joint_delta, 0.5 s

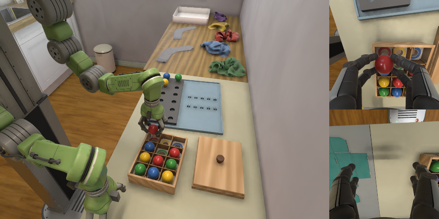R joints 14 -19 66 66 119 150 14, 459 -294 147, 0 0 -100, 0 100 0, 126, tips 18 -74 147, 18 74 147, -18 74 147, -18 -74 147. L joints -16 0 39 74 118 151 -50, 491 81 118, -1 0 -100, 100 -6 -1, 27, tips 18 21 146, 18 -21 146, -18 -22 146, -18 22 146. Torso joints 812. Base. Camera 679 -494 784, -17 72 -67, 97 23 0

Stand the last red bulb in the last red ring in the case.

R500494523489486517486500 L499512463510531462532485t500492498i500511497m500512496r500489496 T491 B500500500
